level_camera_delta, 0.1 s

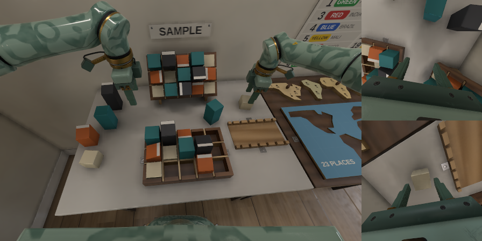R 303 454 452, 0 100 1, -14 1 -99, 61. L -161 355 358, 0 100 0, -11 0 99, 61. Base. Camera 527, 0 82 57, 100 0 0

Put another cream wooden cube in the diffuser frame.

R500500500 L446506535501499500500 B500500500
